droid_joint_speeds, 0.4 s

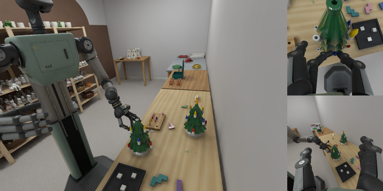R joints 21 63 -7 94 -63 50 132, 533 -281 492, 22 97 -11, 97 -23 -3, 126, tips 0 -75 145, 23 74 147, 0 74 147, -23 74 147. L joints 2 20 -32 112 -6 -74 129, 519 109 157, 53 -6 -84, -9 -100 2, 8, tips 0 13 145, 23 -78 145, 0 -12 146, -23 -89 140. Torso joints 924. Base. Camera 1010 -387 688, -53 73 -42, 83 55 -9

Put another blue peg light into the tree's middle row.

[0.00, 0.00, 0.00, 0.00, 0.00, 0.00, 0.00, 0.00, 0.000, 0.000, 0.000, 0.000, 0.000, 0.000, 0.000, 0.000, 0.000, 0.000, 0.000, 0.000, 0.01, 0.03, -0.05, -0.05, 0.05, 0.06, 0.01, 1.00, 0.000, 0.000, 0.000, 0.000, 0.000, 0.000, 0.000, 0.000, 0.000, 0.000, 0.000, 0.000, 0.000, 0.000, 0.000, 0.000]
